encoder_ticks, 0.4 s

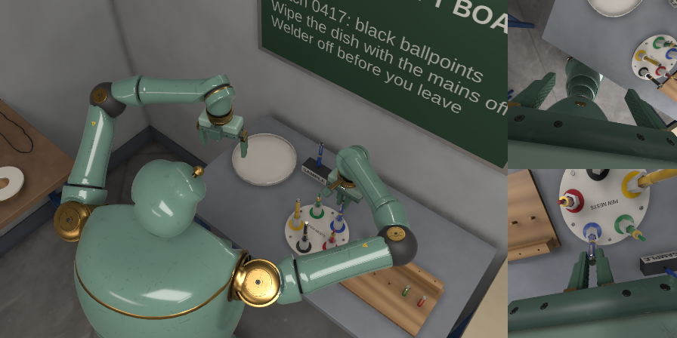R joints 119 61 -117 101 128 -96 -94, 480 -352 1001, 0 0 -100, 33 94 0, 12. L joints 130 11 -91 89 -98 117 -141, 412 -1 1201, 0 0 -100, 0 -100 0, 110. Torso joints 323. Base. Camera -318 -401 2166, 56 24 -79, 36 -93 -3
3403,2738,717,3198,3503,953,978,12,3525,2176,1007,3059,936,3382,449,110,323,0,0,2048

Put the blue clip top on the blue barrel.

3455,2719,639,3195,3510,999,1540,0,3522,2176,1009,3060,933,3382,449,110,323,0,0,2048
